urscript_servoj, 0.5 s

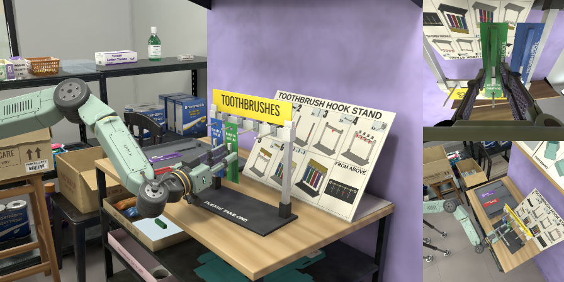R joints 17 108 131 79 156 99 57, 867 -376 989, 96 23 18, -23 97 0, 30. Torso joints 618. Base. Camera 304 -1253 1350, 49 82 -29, 86 -51 0
servoj([0.3037, 1.8899, 2.2798, 1.3833, 2.7281, 1.7274, 1.0029])
rq_move(192)
set_torso([0.618])
set_base([0.000, 0.000, 0.0000])

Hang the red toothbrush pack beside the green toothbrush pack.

servoj([0.3031, 1.9136, 2.2453, 1.5142, 2.6817, 1.8242, 0.9844])
